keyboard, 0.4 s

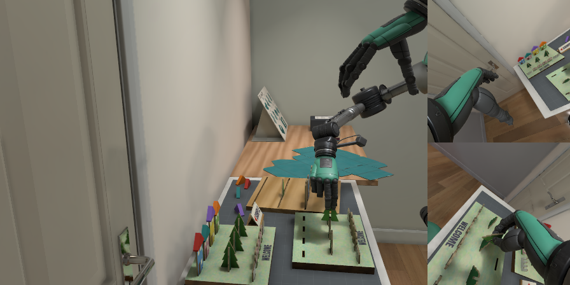R 313 494 1136, 0 100 -8, -25 -7 -97, 0, tips 15 39 124, 23 53 125, 7 53 125, -10 43 56, -22 42 51. L 297 115 778, 0 100 0, 98 0 -19, 96, tips 15 12 123, 21 -106 124, 4 -106 125, -13 -107 122, -28 -104 102. Base. Camera 621, -1 25 97, 100 4 0

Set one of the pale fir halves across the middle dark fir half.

R> f17 s1 index 0 -1 0
